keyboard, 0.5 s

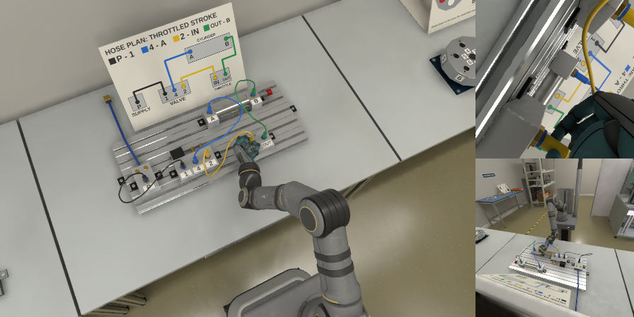R 98 1125 530, 53 25 81, -82 -7 56, 0, tips 11 30 89, 15 49 92, 6 38 53. Camera 2048, 4 92 38, 100 -4 0

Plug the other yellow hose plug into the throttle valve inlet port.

> z9 thumb -2 -14 3 index -3 16 3 middle 0 0 1
